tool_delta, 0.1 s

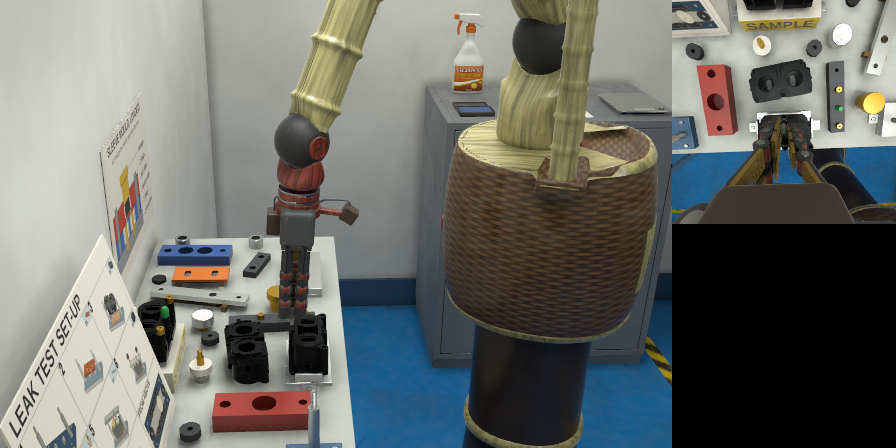R -69 645 1121, -7 100 0, -5 0 100, 10. Camera 1611, 0 41 91, 100 0 0

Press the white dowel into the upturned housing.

R499500508500500500490
